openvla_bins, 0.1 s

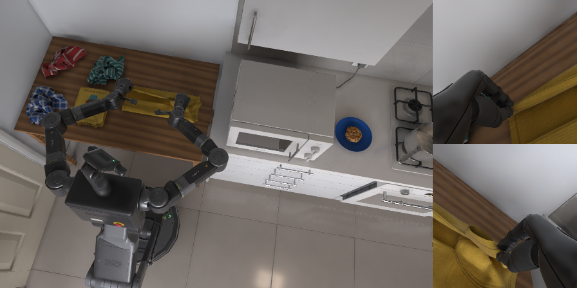R -198 -238 1757, 1 -3 100, 16 -99 -3, 0, tips 15 38 124, 22 51 126, 6 51 126, -13 47 122, -27 49 109. L -497 -327 1807, 1 -3 100, -16 99 3, 0, tips 15 -38 125, 21 -51 126, 5 -50 126, -13 -47 122, -28 -49 109. Base. Camera 2441, 5 -34 -94

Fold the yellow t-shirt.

127 132 131 130 129 128 0 128 128 128 128 128 128 128 128 128 128 128 128 128 128 128 127 130 129 130 128 128 0 128 128 128 128 128 128 128 128 128 128 128 128 128 128 128 128 128 128
